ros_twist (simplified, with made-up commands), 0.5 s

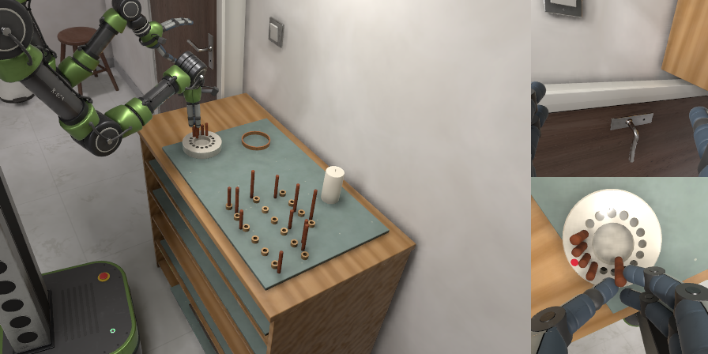R 550 79 983, 1 -5 -100, -23 -97 5, 2, tips 0 -10 146, 12 12 147, -12 7 146. L 576 327 1161, 91 19 -38, -37 -8 -93, 126, tips 0 75 145, 12 -74 147, -12 -74 147. Base. Camera 229 -1209 1825, 33 70 -63, 92 -37 6

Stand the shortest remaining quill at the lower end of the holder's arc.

right_twist: {linear: {x: -0.011, y: 0.022, z: -0.006}, angular: {x: 0.01, y: -0.01, z: 0.02}}
right_gripper: {position: 0.000}
right_thumb: {thumb_x: 0.000, thumb_y: 0.000, thumb_z: 0.000}
right_index: {index_x: 0.000, index_y: 0.000, index_z: 0.000}
right_middle: {middle_x: 0.000, middle_y: 0.000, middle_z: 0.000}
left_twist: {linear: {x: 0.000, y: 0.001, z: 0.000}, angular: {x: 0.00, y: 0.00, z: 0.00}}
left_gripper: {position: 0.126}
left_thumb: {thumb_x: 0.000, thumb_y: 0.000, thumb_z: 0.000}
left_index: {index_x: 0.000, index_y: 0.000, index_z: 0.000}
left_middle: {middle_x: 0.000, middle_y: 0.000, middle_z: 0.000}
cmd_vel: {linear: {x: 0.000, y: 0.000}, angular: {z: 0.000}}
